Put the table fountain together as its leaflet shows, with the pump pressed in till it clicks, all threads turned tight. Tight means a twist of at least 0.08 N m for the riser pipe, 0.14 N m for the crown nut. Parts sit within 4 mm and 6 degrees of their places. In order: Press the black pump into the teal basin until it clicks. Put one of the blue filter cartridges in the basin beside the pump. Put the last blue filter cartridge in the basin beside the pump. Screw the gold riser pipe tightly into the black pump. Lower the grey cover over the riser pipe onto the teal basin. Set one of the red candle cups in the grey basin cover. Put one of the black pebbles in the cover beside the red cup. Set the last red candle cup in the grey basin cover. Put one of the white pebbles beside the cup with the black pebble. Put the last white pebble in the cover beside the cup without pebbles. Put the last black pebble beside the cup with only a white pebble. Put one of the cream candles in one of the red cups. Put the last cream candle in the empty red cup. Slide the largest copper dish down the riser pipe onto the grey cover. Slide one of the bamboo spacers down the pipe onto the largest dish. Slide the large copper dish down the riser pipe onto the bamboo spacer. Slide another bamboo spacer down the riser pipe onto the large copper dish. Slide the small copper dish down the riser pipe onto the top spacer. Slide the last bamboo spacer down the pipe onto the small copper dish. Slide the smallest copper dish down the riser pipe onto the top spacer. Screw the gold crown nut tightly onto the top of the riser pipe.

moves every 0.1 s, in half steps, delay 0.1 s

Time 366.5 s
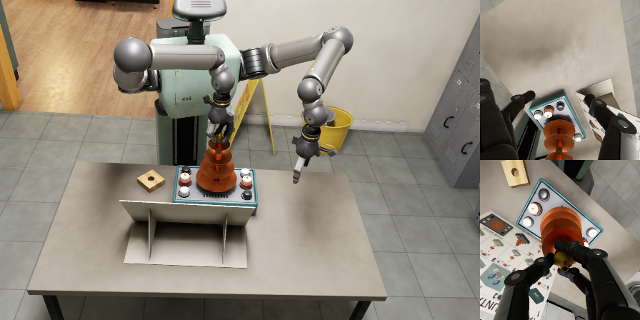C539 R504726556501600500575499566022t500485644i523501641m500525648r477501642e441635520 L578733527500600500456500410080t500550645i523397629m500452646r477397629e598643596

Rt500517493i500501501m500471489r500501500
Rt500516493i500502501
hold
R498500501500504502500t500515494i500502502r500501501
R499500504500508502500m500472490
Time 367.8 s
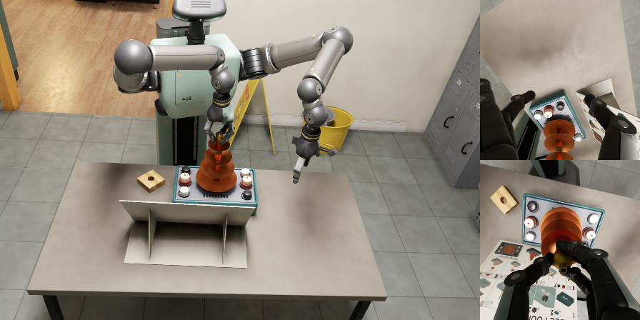C539 R503726556500600500595500532022t500483645i523504644m500523648r477504644e441636520 L578733527500600500455500410080t500550645i523397629m500452646r477397629e598643596

R498502501500504500500i500501500
R498502501500520500500
R498502501500538500500t500510496m500479493r500501500
R497502503500546500500i500501500m500480493
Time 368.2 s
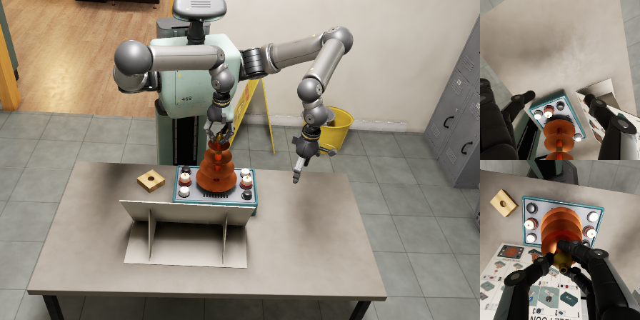C539 R503726557500600501598500518023t500483645i523505644m500524648r477505644e441636519 L578733527500600500455500410080t500550645i523397629m500452646r477397629e598643596

R497502503500548500500t500511496
R498502501498548500500t500515494i500499499m500476491r500498499e504498501
R498502500498548501500t500517493i500498499m500475490r500496498
R498502501500548502500r500495498
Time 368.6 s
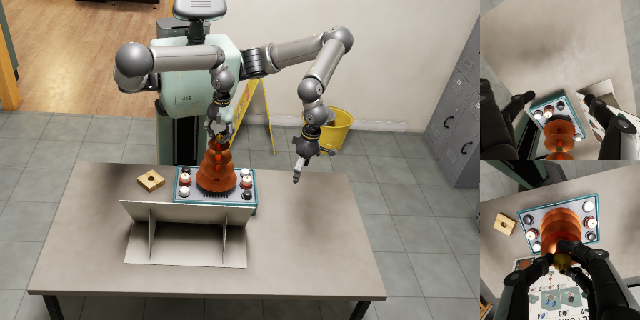C539 R503726557500600500598500479022t500483645i523504643m500523648r477504643e442637519 L578733527500600500455500410080t500550645i523397629m500452646r477397629e598643596

R497502503500544500500t500517493i500498499r500498499
R498500501500526500500
R498500501500510500500
hold
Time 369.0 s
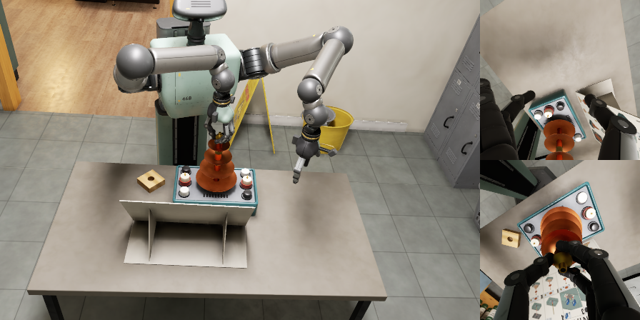C539 R503726557500600500593500464022t500483645i523503642m500523648r477502642e442638518 L578733527500600500455500410080t500550645i523397629m500452646r477397629e598643596

Rt500515494i500500501r500501501
Rt500514495i500501501m500481494
Rt500499501i500515506m500491498r500515506
Rt500468505i500543508m500515503r500538509
R498502501500500500500t500434494i500576497m500555496r500571500
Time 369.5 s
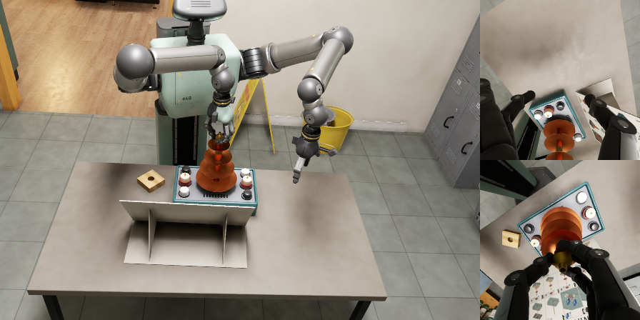C539 R504726557500600500593500464029t500478647i523518649m500525649r477517649e442638518 L578733527500600500455500410080t500550645i523397629m500452646r477397629e598643596

Rt500423480i500575486m500575482r500575487
Rt500444480i500552483m500559480r500563477
Rt500468482i500525487
Rt500483487i500516488m500513490r500517488
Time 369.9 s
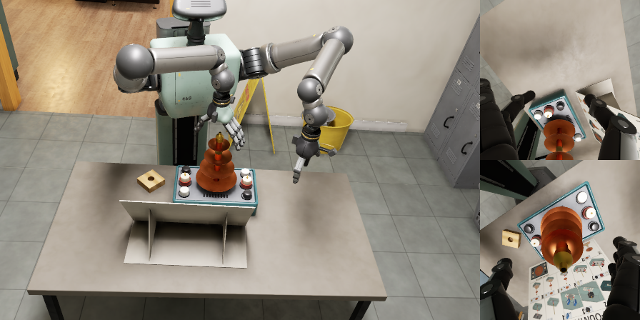C539 R503726557500600500593500464126t500407633i523592636m500596634r477597633e442638518 L578733527500600500455500410080t500550645i523397629m500452646r477397629e598643596

Ri500510492
hold
hold
R502530500
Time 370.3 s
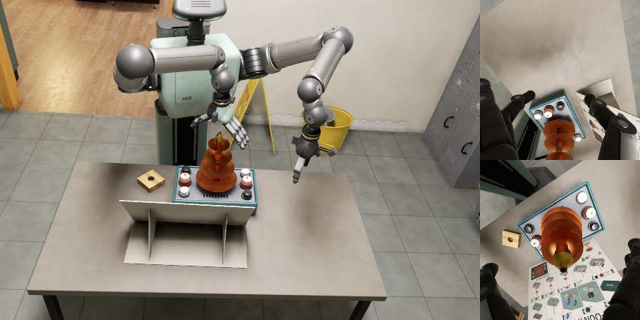C539 R504727557500600500593500464126t500398625i523601630m500600630r477602629e442638518 L578733527500600500455500410080t500550645i523397629m500452646r477397629e598643596

R506558500
R504566501e528530488
R500556500
R498540501
